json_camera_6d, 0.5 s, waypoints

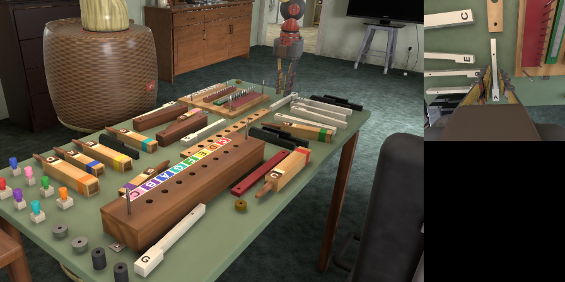R 257 -186 1312, -3 90 44, -80 -28 53, 20. Base. Camera 468, 3 -90 -44
{"arm": {"position": [0.257, -0.186, 1.312], "rotation": [-0.598, 0.335, -0.728, -0.801, -0.280, 0.529], "gripper": 0.020}, "base": [0.000, 0.000, 0.000]}

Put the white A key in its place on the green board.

{"arm": {"position": [0.256, -0.162, 1.324], "rotation": [-0.595, 0.333, -0.732, -0.803, -0.290, 0.521], "gripper": 0.020}, "base": [0.000, 0.000, 0.000]}
